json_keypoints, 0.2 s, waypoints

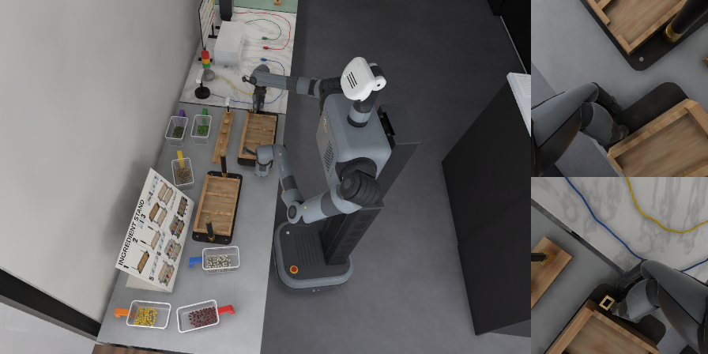R 316 -607 39, 17 75 -64, -14 -63 -77, 11, tips 17 35 124, 25 63 125, 6 62 125, -13 40 67. L 326 -246 36, -17 -74 -65, -14 -63 76, 9, tips 17 -34 124, 25 -60 126, 6 -59 125, -13 -40 67. Base. Camera 488 742 1462, -10 -54 -84, -99 12 5
{"right": {"points": [295.6, -696.3, 116.3, 318.4, -596.9, 51.3, 313.9, -616.5, 27.2], "thumb": [16.6, 34.5, 123.7], "index": [24.9, 62.8, 125.1], "middle": [5.6, 62.0, 124.9], "ring": [-13.1, 40.3, 66.6]}, "left": {"points": [346.2, -156.5, 114.3, 323.9, -254.8, 47.5, 328.0, -236.4, 25.5], "thumb": [16.6, -34.3, 123.7], "index": [24.7, -60.3, 125.6], "middle": [5.6, -59.3, 124.7], "ring": [-13.1, -40.3, 66.7]}, "base": [0.0, 0.0, 0.000]}

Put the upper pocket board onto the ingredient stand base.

{"right": {"points": [295.5, -695.9, 117.2, 318.1, -597.6, 50.8, 314.1, -615.1, 29.3], "thumb": [16.6, 39.5, 123.7], "index": [24.9, 63.8, 125.1], "middle": [5.6, 63.3, 124.9], "ring": [-13.1, 40.2, 65.9]}, "left": {"points": [345.6, -156.6, 115.0, 323.9, -252.1, 45.0, 326.7, -239.5, 29.7], "thumb": [16.6, -39.3, 123.7], "index": [24.7, -59.8, 124.3], "middle": [5.6, -54.3, 124.7], "ring": [-13.1, -40.2, 66.8]}}
